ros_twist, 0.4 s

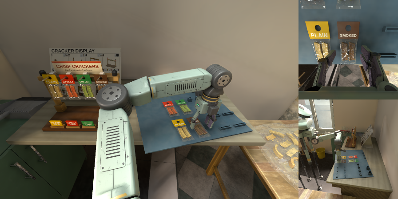R 545 -398 47, 0 0 -100, -13 -99 0, 71. Base. Head -20 36. Camera 238 -30 491, 76 -28 -59, -34 -94 0

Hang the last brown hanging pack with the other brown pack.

twist: {linear: {x: 0.000, y: 0.000, z: -0.039}, angular: {x: 0.00, y: 0.00, z: 0.00}}
gripper: {position: 0.071}
cmd_vel: {linear: {x: 0.000, y: 0.000}, angular: {z: 0.000}}
head: {pan: 0.00, tilt: 0.00}
